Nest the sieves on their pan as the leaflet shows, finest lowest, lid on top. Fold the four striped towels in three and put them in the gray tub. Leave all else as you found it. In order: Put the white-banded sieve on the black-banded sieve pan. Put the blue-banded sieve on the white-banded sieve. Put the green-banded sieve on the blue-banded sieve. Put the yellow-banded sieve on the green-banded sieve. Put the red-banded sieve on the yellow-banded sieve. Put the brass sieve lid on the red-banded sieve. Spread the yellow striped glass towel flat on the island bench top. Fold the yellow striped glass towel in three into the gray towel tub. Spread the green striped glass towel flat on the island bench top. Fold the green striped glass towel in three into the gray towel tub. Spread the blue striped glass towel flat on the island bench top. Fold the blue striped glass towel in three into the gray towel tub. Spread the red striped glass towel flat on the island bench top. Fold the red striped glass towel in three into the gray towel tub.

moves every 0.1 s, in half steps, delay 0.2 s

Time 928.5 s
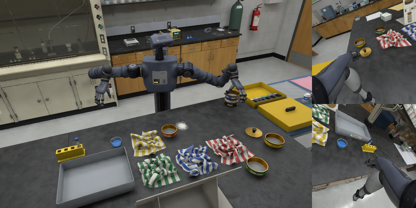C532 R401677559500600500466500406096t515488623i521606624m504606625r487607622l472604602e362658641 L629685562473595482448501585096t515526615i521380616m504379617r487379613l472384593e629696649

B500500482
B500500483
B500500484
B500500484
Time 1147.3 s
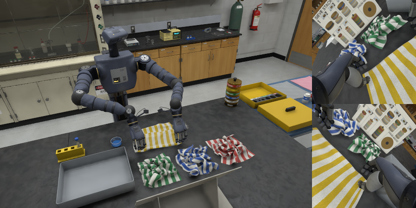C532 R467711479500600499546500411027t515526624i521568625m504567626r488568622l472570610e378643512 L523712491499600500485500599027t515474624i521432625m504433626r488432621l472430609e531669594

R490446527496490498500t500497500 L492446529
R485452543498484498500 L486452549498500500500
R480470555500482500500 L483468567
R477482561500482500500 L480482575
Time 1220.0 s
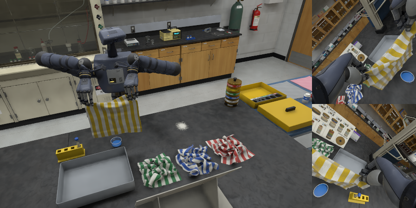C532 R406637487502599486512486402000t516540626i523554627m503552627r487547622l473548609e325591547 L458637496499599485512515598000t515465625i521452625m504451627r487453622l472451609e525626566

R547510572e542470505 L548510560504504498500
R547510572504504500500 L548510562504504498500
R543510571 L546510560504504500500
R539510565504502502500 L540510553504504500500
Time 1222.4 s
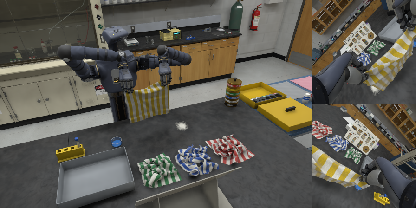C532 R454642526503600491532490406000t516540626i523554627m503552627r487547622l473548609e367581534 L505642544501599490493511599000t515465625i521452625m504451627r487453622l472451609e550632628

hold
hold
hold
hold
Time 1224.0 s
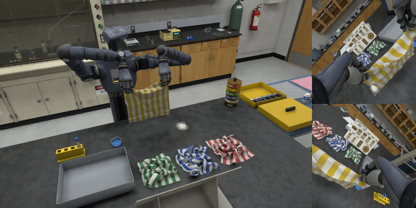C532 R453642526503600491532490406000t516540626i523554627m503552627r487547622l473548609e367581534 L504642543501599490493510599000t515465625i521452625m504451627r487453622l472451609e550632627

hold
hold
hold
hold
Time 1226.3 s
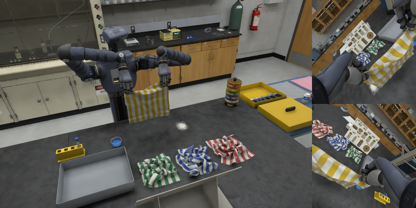C532 R453645527503600492532491406000t516540626i523554627m503552627r487547622l473548609e367581534 L503645544501600491493509599000t515465625i521452625m504451627r487453622l472451609e550632628

R495556510 L497558510
R503554490498500498500 L503552490498500500500
R510546471494500498500 L510546471496500500500
R513538455494500498500e515516487 L515538455494500500500
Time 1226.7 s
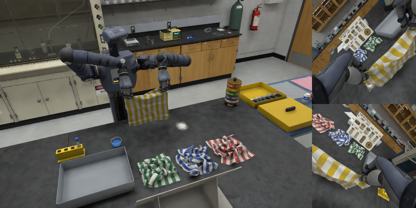C532 R452656530502600493531493405000t516540626i523554627m503552627r487547622l473548609e370584531 L503656547501600493493507599000t515465625i521452625m504451627r487453622l472451609e551637632

R516530447494500498500 L516530447492500499500
R518526447492500497500 L516528447492500499500
R516528451492500497500 L518528451494500500500
R515534455 L515534455494500500500
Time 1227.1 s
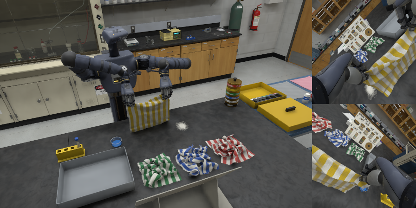C532 R455664520503599489531488406000t516540626i523554627m503552627r487547622l473548609e373588528 L506664537501599488493512599000t515465625i521452625m504451627r487453622l472451609e551641630

R513540457496500498500 L513540457
R513544459 L513544459496500500500
R513546459 L515546461e495514484
R513546461498500500500 L513546461498500500500
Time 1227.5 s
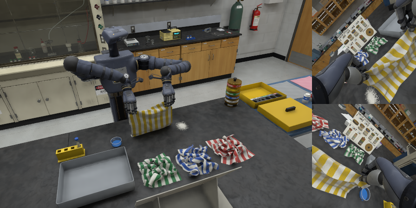C532 R458671511505599486531485406000t516540626i523554627m503552627r487547622l473548609e376594524 L509671528501599485493515599000t515465625i521452625m504451627r487453622l472451609e550645625

R513546463 L513544461
R513546463498500498500 L513546463496500500500
R513546461496500498500 L513546463
R511546461 L513546461
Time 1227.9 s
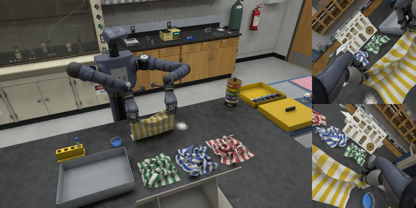C532 R461683501505599485531484406000t516540626i523554627m503552627r487547622l473548609e379602520 L512683518501599484493516598000t515465625i521452625m504451627r487453622l472451609e549649621

R511546461500500500500 L513546461
R513546461502500500500 L513546461502500500500
R513546461502500500500e519530493 L513546461
R513546461504500500500e515540491 L513546461502500500500
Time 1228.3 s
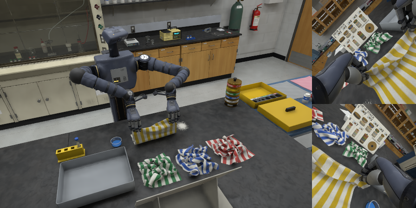C532 R464694492505599484531483406000t516540626i523554627m503552627r487547622l473548609e383610518 L515693509501599483493517598000t515465625i521452625m504451627r487453622l472451609e546654616

R513546463504500500500e505556486 L513546463504500500500
R511544463504500500500e507556488 L511544463504500500500
R511540463e512540495 L511540465504500498500
R508530475502500500500e510530497 L508530475
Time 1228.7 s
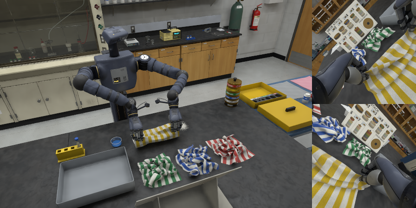C532 R467704484504599487531487406000t516540626i523554627m503552627r487547622l473548609e386619515 L518704500500599486494514599000t515465625i521452625m504451627r487453622l472451609e543658609

R505520486e502526496 L505518484
R502508494500500500500e498516498 L504508494
Re498510498
L500498500
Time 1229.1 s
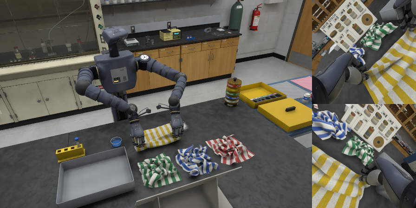C532 R468710479504599489531488406000t516540626i523554627m503552627r487547622l473548609e387627514 L520710495501599488494512599000t515465625i521452625m504451627r487453622l472451609e539661603

hold
hold
hold
hold
R502500502
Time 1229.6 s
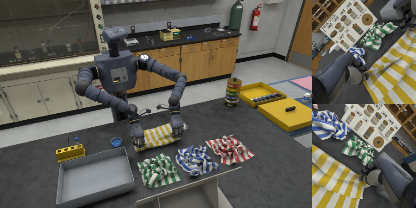C532 R468710478504599489531488406000t516540626i523554627m503552627r487547622l473548609e387628514 L520710495501599488494512599000t515465625i521452625m504451627r487453622l472451609e539661603

hold
R500500500
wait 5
R502504496 L500504494502500500500
R505510488502500500500e500520498 L503510486
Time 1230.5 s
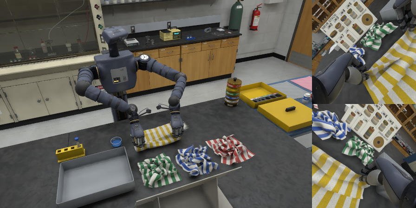C532 R469710478504599489531488406000t516540626i523554627m503552627r487547622l473548609e387628514 L520710495501599488494512599000t515465625i521452625m504451627r487453622l472451609e539661603

R506520476504500502500e498534498 L508520479504498500500
R506526468504500502500e506532500 L510526473506498500500
R508522475504500500500e512526501 L506522474
R505512484 L503512482502500500500
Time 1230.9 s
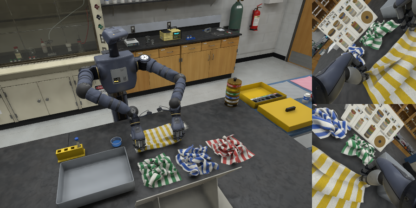C532 R469712476503599490531490405000t516540626i523554627m503552627r487547622l473548609e387632514 L521712493501599490493510599000t515465625i521452625m504451627r487453622l472451609e537662600

R500504494 L502506494
R500502498500500500500
hold
R500500500
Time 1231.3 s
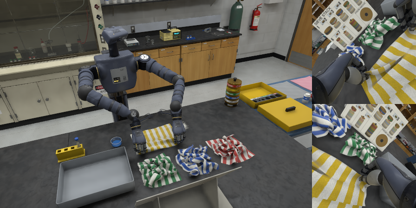C532 R471716472503600492531492405000t516540626i523554627m503552627r487547622l473548609e389636514 L522716489500600492493508599000t515465625i521452625m504451627r487453622l472451609e534662595

hold
R498500500
hold
R498502498
R498502498
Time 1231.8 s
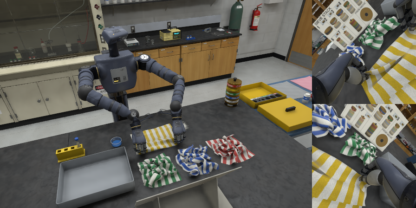C532 R471716472503600492531492405000t516540626i523554627m503552627r487547622l473548609e389636514 L522716489501600492493508599000t515465625i521452625m504451627r487453622l472451609e534662595

hold
hold
Ri497485494r500500499l500501500 Lt502476490i499513494
Rt501518493i498492496m501497497r499506500l499505500 Lt502484494i499505498m500502497r500494500l499495501
Rt500499498i498508500m501510499r500513501l497515501 Lt501499498i502490501m499487500r499486501l498486501
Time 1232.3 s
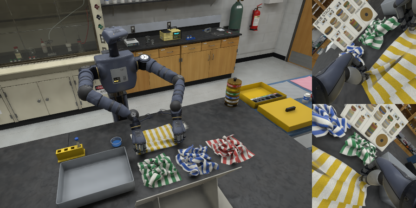C532 R470716472503600492531492405000t516540626i523554627m503552627r487547622l473548609e389636514 L522716489501600492493508599000t515465625i521452625m504451627r487453622l472451609e534662595

Rt500485498i499511498m501513499r500521501l499520500 Lt501510499i503479501m499478501r500479500l500480500
Rt500482499i499515499m501516499r500517500 Lt500513500i502480500m500482499
Rr500511499 Lr501489499
Rt500493500i500506500m500505500l501505499 Li501496500l501495499
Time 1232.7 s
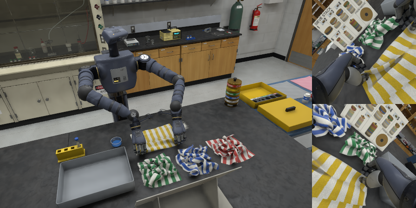C532 R470716472503600492531492405013t516534624i521562625m504562626r487563622l471565610e389636514 L522716489501600492493508599017t515468624i521438626m504435627r487437622l471435610e534662595

Rt500499500i500501500m500501500
hold
hold
hold
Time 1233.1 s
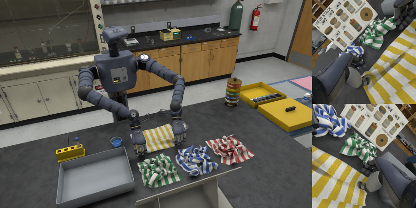C532 R470716472503600492531492405032t515524624i521570625m504570625r487570622l472572609e389636514 L522716489501600492493508599032t515477624i522430626m504430625r488429621l472428609e534662595

hold
hold
Lt500499500
R502498502
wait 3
R498488500t500493500i500506500m500507500r500507500l500507500 L500488500502500500500t500507500i499493499m500493500r500493500l500493500
R496474504502498502500 L500474504
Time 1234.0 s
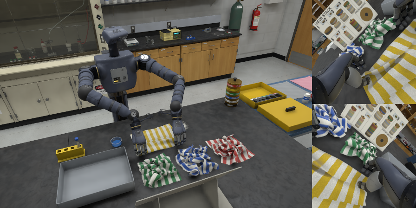C532 R471716472503600492531492405031t515524624i521570625m504570625r487570622l472572609e389636514 L522716489501600492493508599031t515476624i522430626m504430625r488429621l472428609e534662595

R493456512504496502500m500505500 L497456514502500500500i500494500
R488448525504496502500i500502500 L494446528504498500500
R481454547504496502500 L488454549506498500500e528474532
R473472564504494502500 L485472567504498500500e533482549
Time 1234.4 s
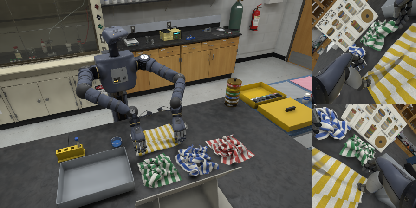C532 R470709474502600494533494406044t515517624i521576625m504577625r487577622l472579609e387632514 L522709491501600494493506600044t515483624i521423625m504423625r487423622l472421609e536660596

R471486570504494500500 L480486575504498502500e530490554
R471492572502494500500 L478492575504496502500
R471496572502496502500 L480496577
R471496572504496502500 L480496577502498500500
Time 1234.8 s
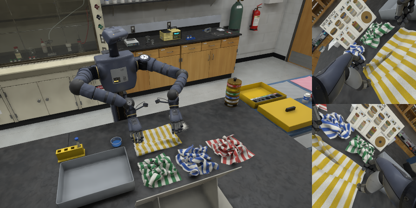C532 R464703488501600496537496407044t515517624i521576625m504577625r487577622l472579609e380625513 L518703505500600496490504599045t515483624i521423626m504423625r487422622l472421609e542656606

R470494574504494502500 L478496577504498500500
R470494574502494502500e482482501 L478494577504498500500
R471496572502496500500e492482503 L480494577504498500500
R471496572504496500500e494488504 L480494575504496502500
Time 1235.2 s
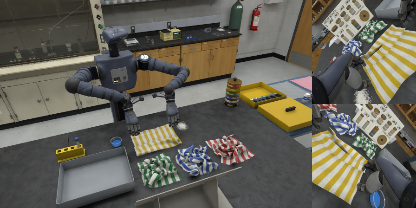C532 R457702504501600498540498409044t515517624i521576625m504577625r487577622l472579609e374622513 L513702522500600498488502599045t515483624i521423626m504423625r487422622l472421609e547655619

R471496570504494502500 L481496573
R473494564502494502500 L481496567502498500500
R480496549 L486498551
R488498529502498502500 L492498531502500500500
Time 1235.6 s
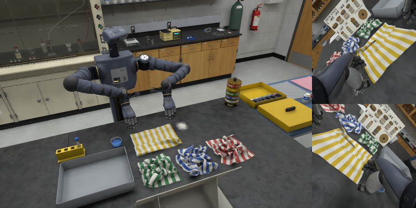C532 R451701520500600499544499410044t515517624i521576625m504577625r487577622l472579609e372619513 L509701539500600499486501599045t515483624i521423626m504423625r487422622l472421609e550653631

R495500514 L497500514
hold
hold
hold
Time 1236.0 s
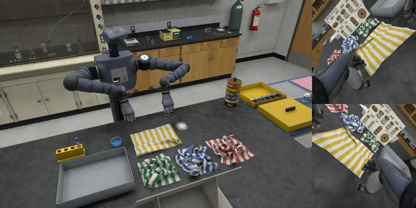C532 R449700526499600500545500411044t515517624i521576625m504577625r487577622l472579609e373618513 L508700545500600500486500599045t515483624i521423626m504423625r487422622l472421609e550652637

R500506494 L500504496
R503512486 L501510490
R508520477 L503520480e497504482
R510526467500500498500 L504526472
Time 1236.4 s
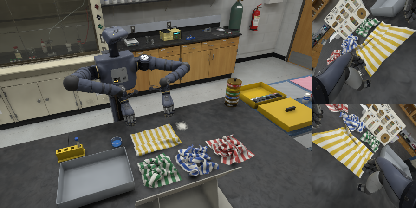C532 R449701525499600500545500411044t515517624i521576625m504577625r487577622l472579609e373619513 L508701545500600500486500599045t515483624i521423626m504423625r487422622l472421609e550652636

R511530461 L504530468
R511532461 L504532468500498500500
R511532461 L504532470
R511534465 L506534472
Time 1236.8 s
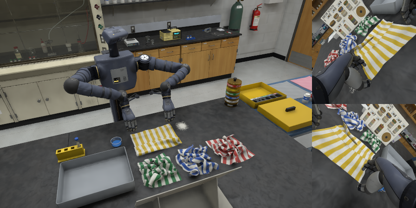C532 R451707517500600500545500411044t515517624i521576625m504577625r487577622l472579609e372623513 L509707538500600500486500599045t515483624i521423626m504423625r487422622l472421609e550654632

R508538475 L503538480
R505542484 L501542488
R502532494 L500532494
R500520500 L500520498
